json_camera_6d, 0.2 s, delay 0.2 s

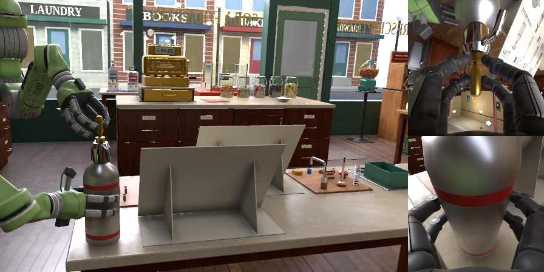R -282 174 979, 45 8 89, 88 13 -46, 86, tips 18 -52 147, 18 50 147, -18 49 147, -18 -52 147. L -285 -20 955, 59 78 -22, 53 -16 83, 13, tips 19 14 146, 18 -15 147, -18 -15 147, -18 15 147. Base. Camera 493, 3 -98 -21
{"right": {"position": [-0.282, 0.174, 0.979], "rotation": [0.151, -0.988, 0.013, 0.881, 0.128, -0.456], "gripper": 0.086, "thumb": [0.018, -0.052, 0.147], "index": [0.018, 0.050, 0.147], "middle": [-0.018, 0.049, 0.147], "ring": [-0.018, -0.052, 0.147]}, "left": {"position": [-0.285, -0.020, 0.955], "rotation": [-0.613, 0.606, 0.508, 0.529, -0.162, 0.833], "gripper": 0.013, "thumb": [0.019, 0.014, 0.146], "index": [0.018, -0.015, 0.147], "middle": [-0.018, -0.015, 0.147], "ring": [-0.018, 0.015, 0.147]}, "base": [0.000, 0.000, 0.000]}

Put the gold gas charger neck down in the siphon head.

{"right": {"position": [-0.282, 0.175, 0.979], "rotation": [0.148, -0.989, 0.011, 0.881, 0.126, -0.457], "gripper": 0.071, "thumb": [0.018, -0.029, 0.146], "index": [0.019, 0.011, 0.141], "middle": [-0.017, 0.011, 0.141], "ring": [-0.017, -0.009, 0.141]}, "left": {"position": [-0.285, -0.017, 0.955], "rotation": [-0.612, 0.606, 0.507, 0.529, -0.162, 0.833], "gripper": 0.017, "thumb": [0.019, 0.017, 0.146], "index": [0.018, -0.018, 0.147], "middle": [-0.018, -0.013, 0.145], "ring": [-0.018, 0.013, 0.145]}, "base": [0.000, 0.000, 0.000]}
